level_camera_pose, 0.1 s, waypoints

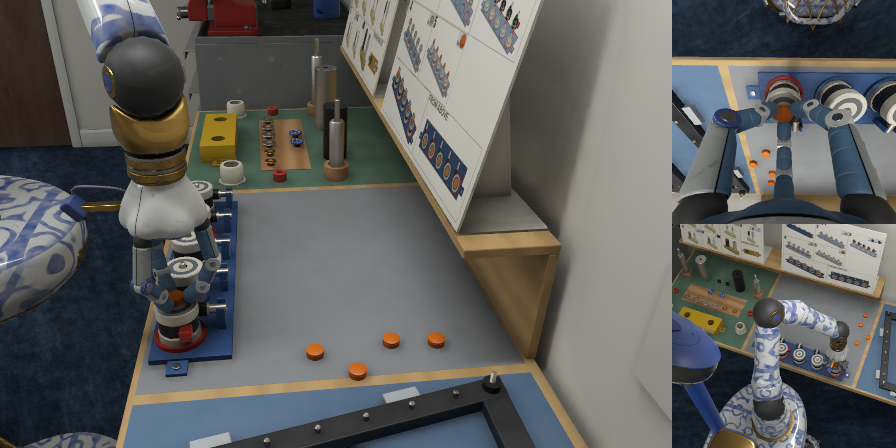R -182 405 558, 0 100 -1, 38 1 93, 17, tips 0 -17 146, 15 8 146, -14 8 146. Base. Camera 479, 1 49 87, 100 -1 0
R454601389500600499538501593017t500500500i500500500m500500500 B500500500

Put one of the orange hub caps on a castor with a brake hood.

R454601389501600500537500593021t500497500i502501500m498501500
